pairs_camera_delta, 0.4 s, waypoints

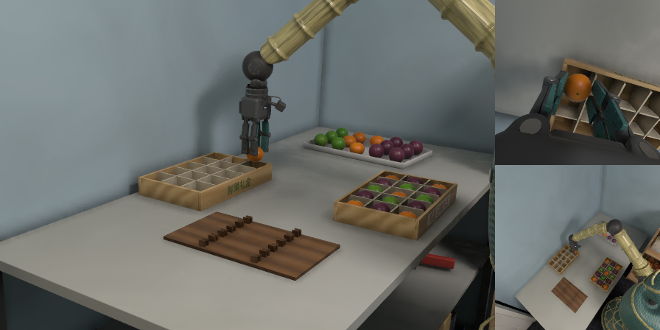R 22 -52 1782, -3 96 28, -55 22 -80, 45. Base. Camera 1321, 3 -96 -28

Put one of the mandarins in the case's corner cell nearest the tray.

position x=-2 y=+29 z=+9 rotation rx=+0.0 ry=+0.0 rz=+0.1 grip=-4 | base forward=+0 left=+0 turn_left=+0.0
